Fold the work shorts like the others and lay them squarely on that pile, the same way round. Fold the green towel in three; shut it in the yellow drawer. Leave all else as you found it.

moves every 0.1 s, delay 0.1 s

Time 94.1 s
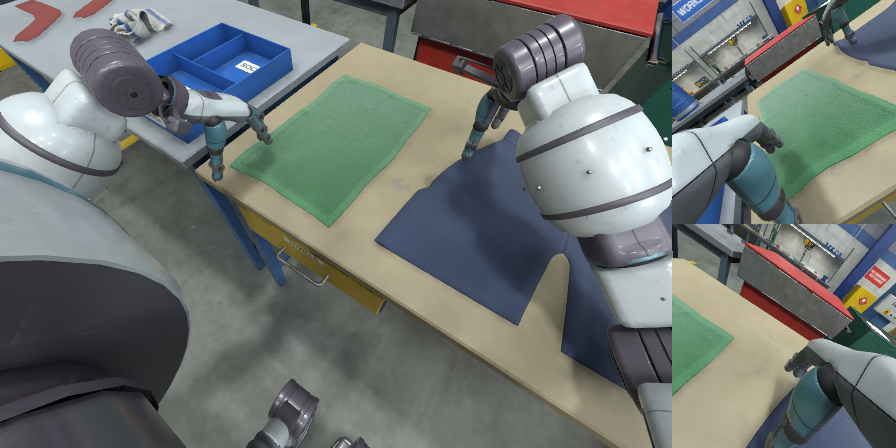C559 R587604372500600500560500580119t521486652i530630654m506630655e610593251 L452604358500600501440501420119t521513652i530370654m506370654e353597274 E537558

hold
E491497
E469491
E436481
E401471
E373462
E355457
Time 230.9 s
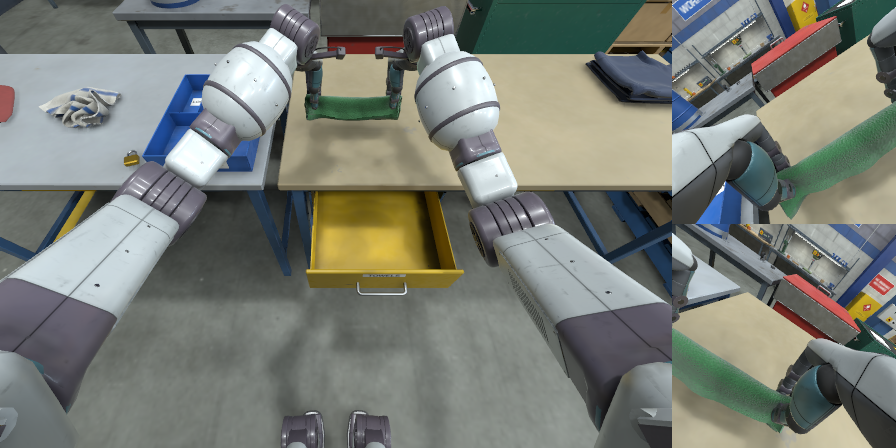C558 R547621437500600500500500600007t523536655i531564655m505563655e582605308 L486622437500600501500501400006t522463654i529436655m507436654e425595316 E500558

R505498482e513508489 L503497482
R506498477 L504496478
R507497474 L505496474
R508498470 L507497471
R509496468 L507496469
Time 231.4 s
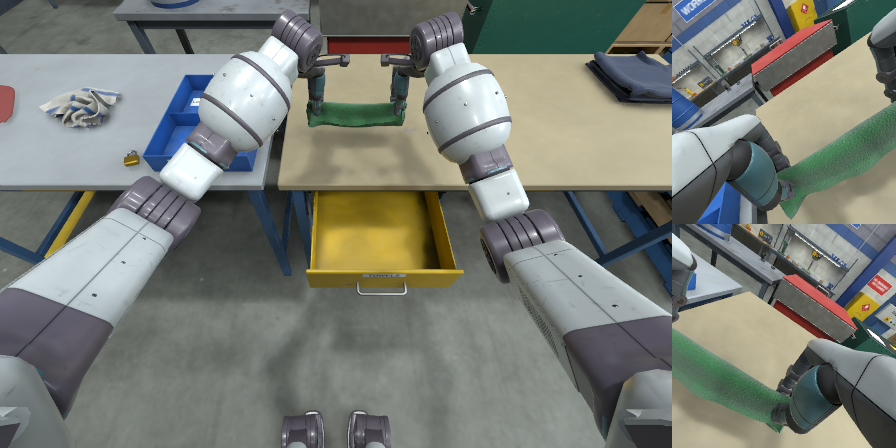C558 R550620426500600501500499600007t523536655i531564655m505563655e589610301 L489621426500600501500501400006t522463654i529436655m507436654e421600312 E500558

R509497466 L508497466
R510498464 L508497464e488510489
R510499463 L508499462
R510500461 L508499462
R511501461 L509501461
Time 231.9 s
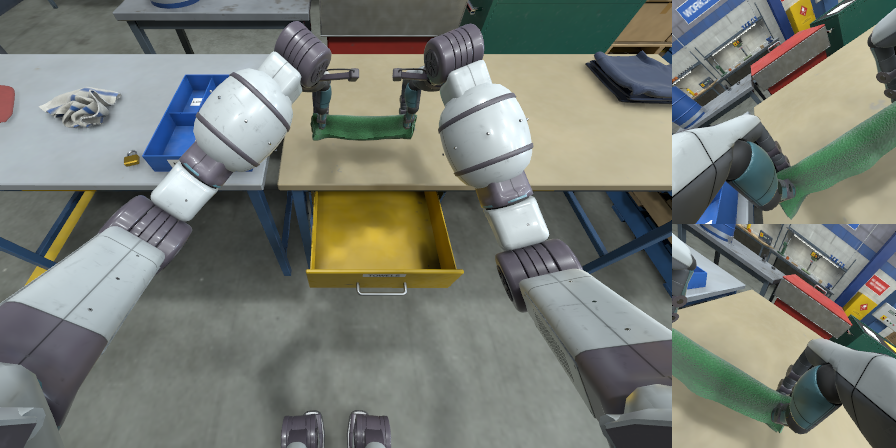C558 R554619408500600501500499600007t523536655i531564655m505563655e598618289 L493620408500600501500501400006t522463654i529436655m507436654e416606305 E500558

R511502461 L509502462
R511503461 L509504461
R511506461 L509505461
R511507461 L509507460e494512487
R511509460e520510468 L509509460e494511486
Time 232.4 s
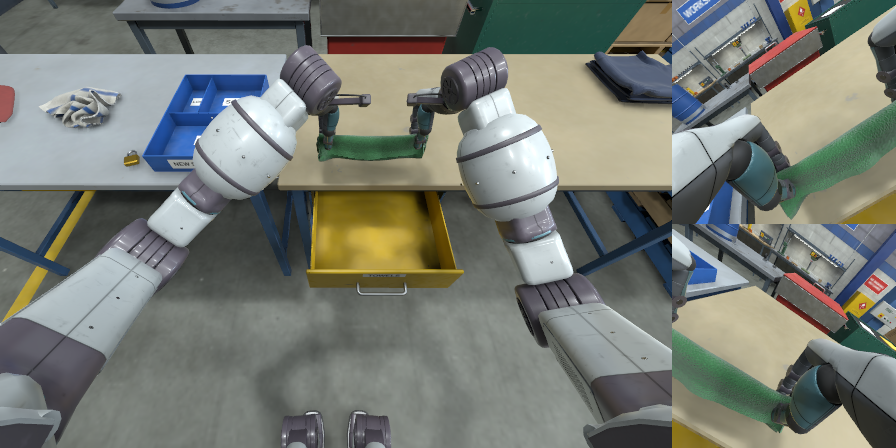C558 R559621388500600501500499600007t523536655i531564655m505563655e606625274 L498622388501600501500501400006t522463654i529436655m507436654e413613298 E500558

R511511460 L508511461
R511513461 L509513461
R511516462 L509516463498500501500
R510519464498500500500 L508518464
R510521467 L507520467
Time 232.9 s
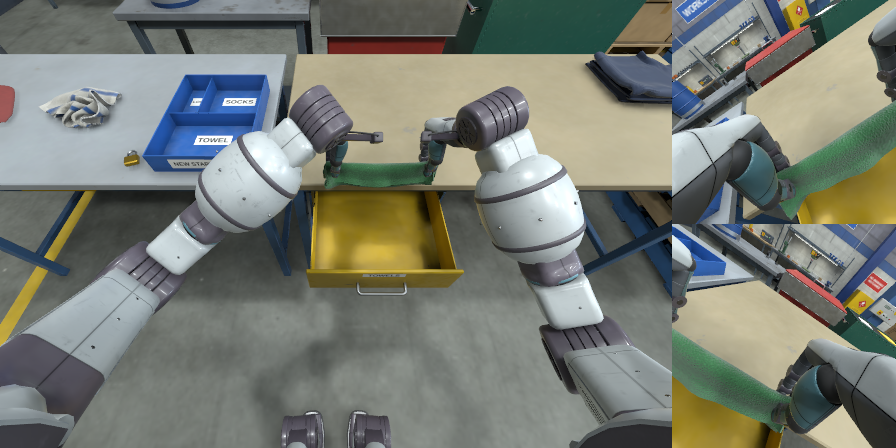C558 R563628369500600500500500600007t523536655i531564655m505563655e614629256 L503628369500600500500500400006t522463654i529436655m507436654e412621290 E500558

R509524470497500500500 L506524470498500500500
R508527473 L506527473497500500500e497511484
R507529477497500499500 L505529477497500500500
R505533481496500499500 L503532482496500501500
R504534485496500500500 L502535485496500501500
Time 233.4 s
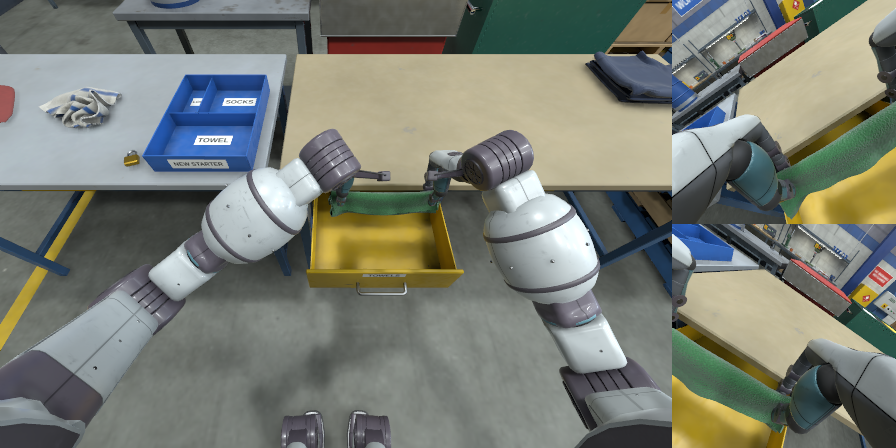C558 R566641357500600496500504600007t523536655i531564655m505563655e618632241 L506642357500600496500496400006t522463654i529436655m507436654e411627281 E500558

R503537489496500500500 L501537490496500500500
R502538492495500500500 L500538492496500500500
R501538495495500500500 L499538495495500500500e497506489
R501537497496500500500 L499536497496500500500
R501534498497500500500 L498533499496500500500
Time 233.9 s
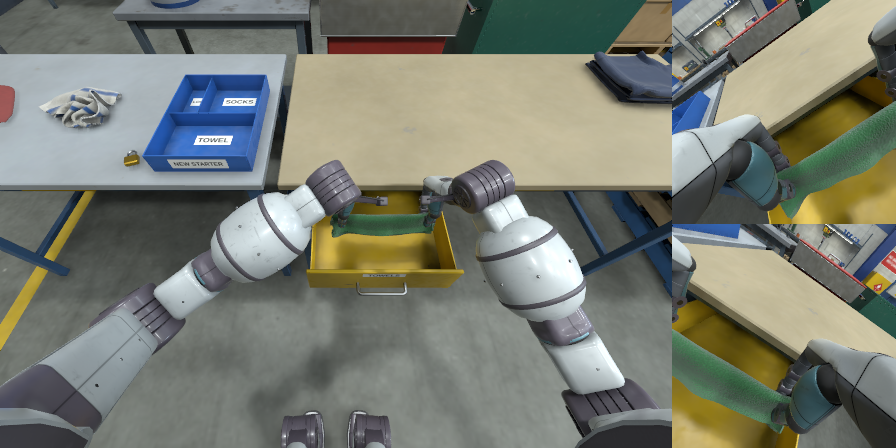C558 R567659353500599489500511599007t523536655i531564655m505562655e617635234 L506660352500599489500489401006t522463654i529437655m507436654e410631274 E500558

R501531498497500499500 L499530499497500500500
R501526498497500499500 L499526499498500500500
R501523499 L499523499498500500500i499522491
R501518500499500500500 L499517500
R501514499499500500500 L499513500499500500500
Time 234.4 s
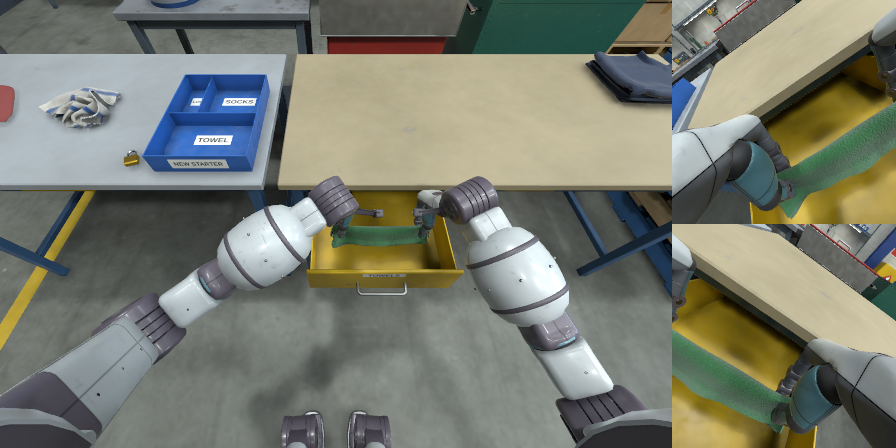C558 R567672352500599486500514599007t523535655i531564655m505562655e615636231 L506672352500599485500485401006t521464654i529438655m507437654e411633270 E500558

R501509499 L499509500499500500500t503464488
R501505500 L499506500
R501502500
R501501500 Lm500509496
hold
hold
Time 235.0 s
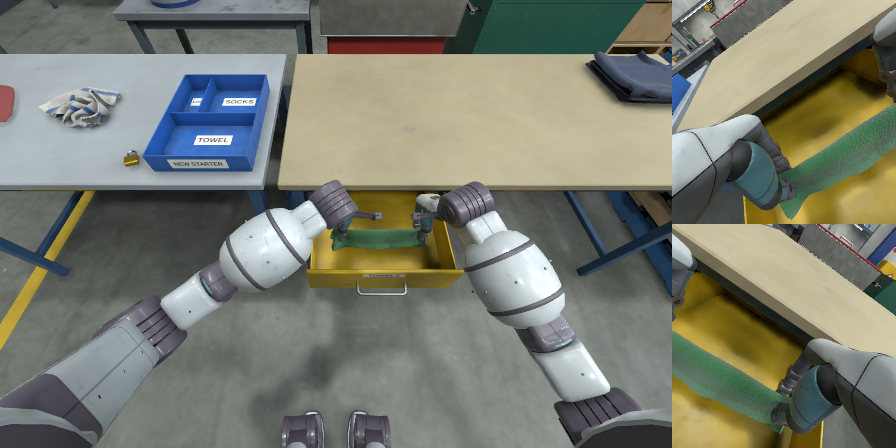C558 R567674352500599485500515599007t523535655i531564655m505562655e614637231 L506675352500599485500485401006t521464655i529438655m506437654e411634270 E500558

Lt503463487m500510495
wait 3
R501501500499499500500 L499501500
R501503500 L499503500499500500500
R501506501498500500500 L499506500498500500500e499498502
R501509501497500500500 L499509501498500500500
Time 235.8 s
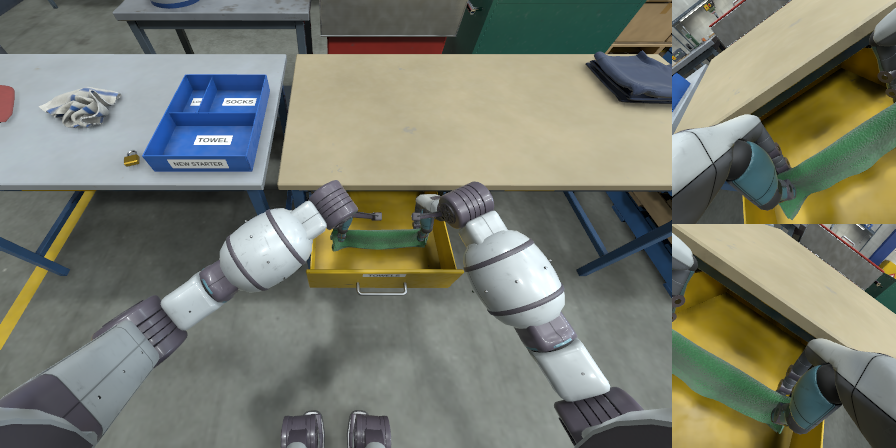C558 R567676352500599484500516599007t523535655i531564655m505562655e614637231 L506676352500599483500483401006t521464655i529438655m506438654e411634270 E500558

R501511501497500500500 L499511501498500500500
R501512499497500499500 L499513499497500500500
R501512497497500499500 L499512497497500500500
R501511496497500500500 L499511496497500500500
R501511493497500500500i498479491 L499510493497500500500
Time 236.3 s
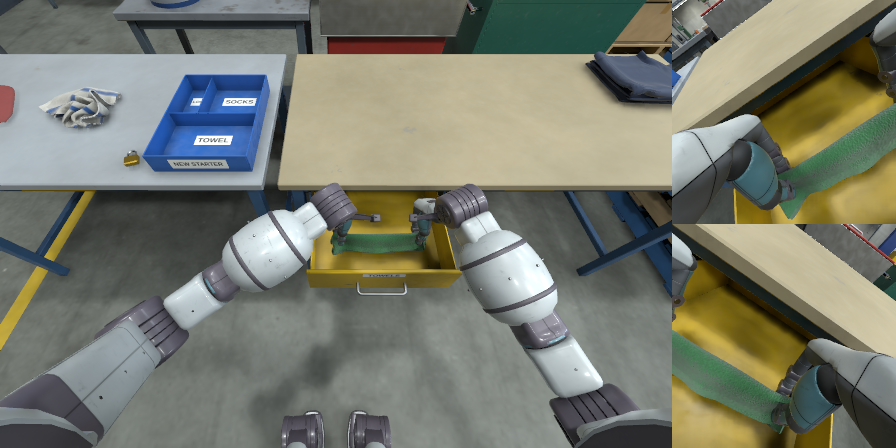C558 R567681351500598479500521598007t523535655i530564655m505562655e613637232 L506682351500598479500479402006t521464655i529438655m506438654e412635269 E500558

R502509491497500500500 L500509492497500500500
R502508490497500500500 L500508490497500500500
R501506489497500500500i498479491 L499507489
R501506488497500500500 L499505488497500500500
R501505488497500499500t502538487 L499505489497500500500
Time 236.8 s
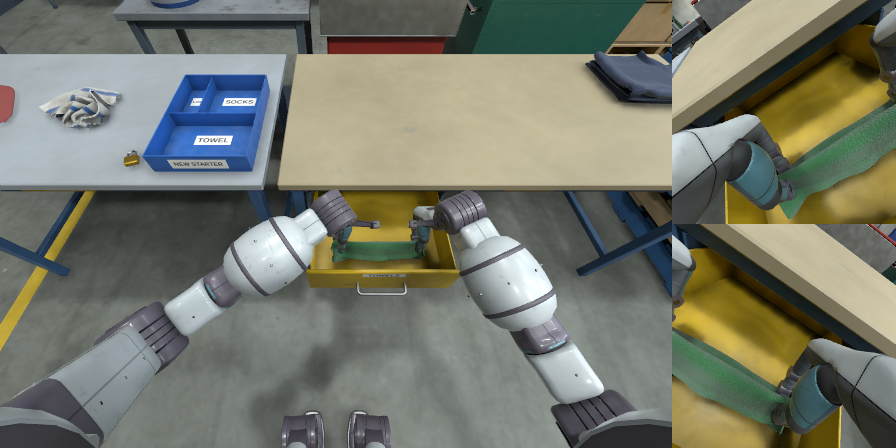C558 R567685346500597475500525597007t523534655i531562655m505562655e613638229 L506686346500597475500475403006t521464655i529438654m506438654e412636266 E500558

R501504489497500499500 L499504490497500501500
R501503491497500500500i497480491 L499503491497501501500
R501502494497499500500 L499501494
R501501496 L499501496498500500500
R501501498 L499501498e497498502
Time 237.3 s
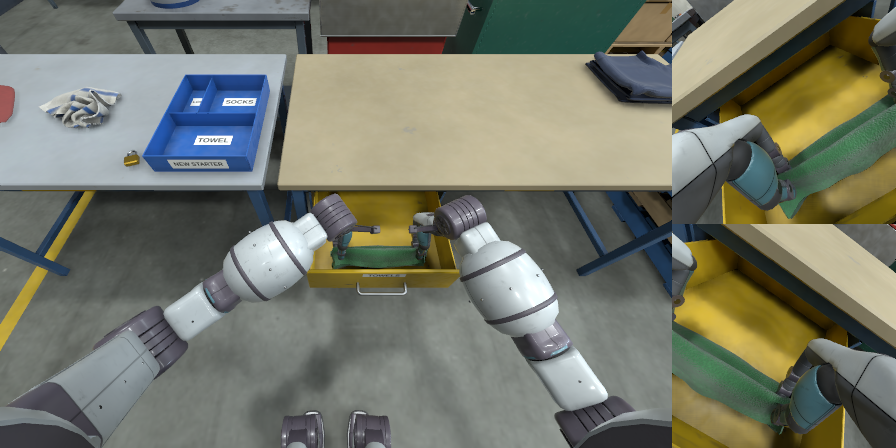C558 R567686342500596471500529596007t522534655i529562655m505561654e614637228 L506687342500596472500472404006t521464655i529439654m506438654e412637265 E500558

hold
hold
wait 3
R501501500 L499501500
R501502500500500500500 L499502500501500500500
R501504500501500500500 L499505501502500500500
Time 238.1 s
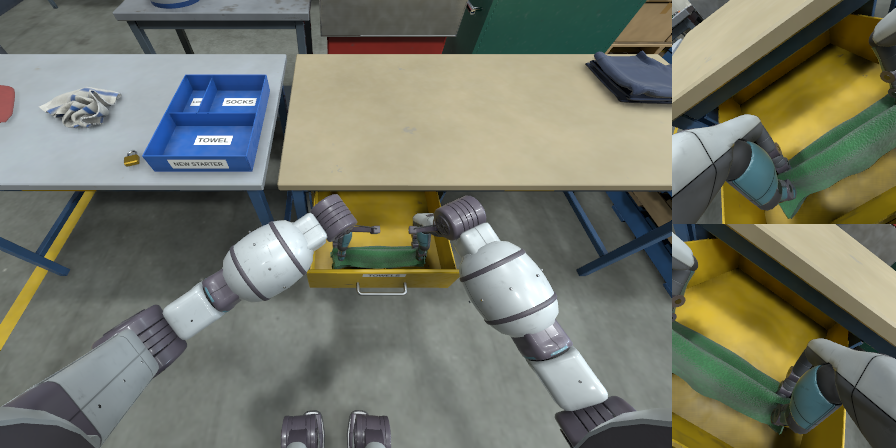C558 R567687341500596471500529596007t522534655i529562655m505561654e614638227 L506687341500596471500471404006t521465655i529439654m506438654e411636265 E500558

R502506501503500500500 L499506501503500500500
R502507502504500500500 L499506502503500500500
R502507503505500500500i499479491 L499506504505500500500
R501505505506500500500 L499505506506500500500
R501505506507500499500 L499505506507500500500
